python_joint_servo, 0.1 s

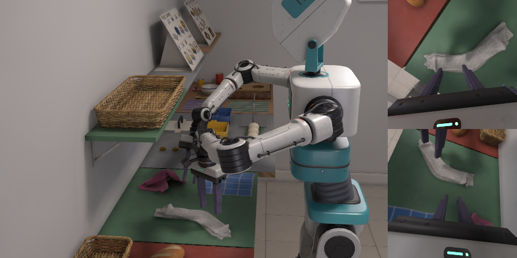R joints 92 36 -116 93 -73 36 -47, 511 -55 83, 13 51 -85, 99 2 17, 28. L joints 79 36 -95 106 81 -81 -59, 408 128 67, -5 -3 -100, 77 -64 -2, 62. Torso joints 402. Base. Camera 223 1676 892, 14 -93 -33, -99 -14 -2
right.servo_j([1.613, 0.620, -2.026, 1.632, -1.273, 0.624, -0.827])
right.gripper.move(0.028)
left.servo_j([1.380, 0.632, -1.664, 1.853, 1.419, -1.409, -1.034])
left.gripper.move(0.062)
torso.move(0.402)
base.move(0.000, 0.000, 0.000)

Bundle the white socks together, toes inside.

right.servo_j([1.686, 0.739, -2.079, 1.753, -1.316, 0.706, -0.787])
left.servo_j([1.374, 0.555, -1.668, 1.801, 1.374, -1.415, -0.910])
